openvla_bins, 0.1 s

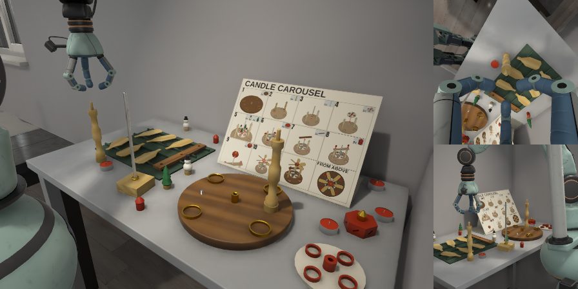R -355 -157 775, -1 92 40, 48 -35 81, 39, tips 0 -27 132, 24 14 133, -23 14 133. Base. Camera 399, 1 -92 -40

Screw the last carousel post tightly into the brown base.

127 131 130 128 126 127 69 128 128 128 128 128 128 128 128 128 128 128 128
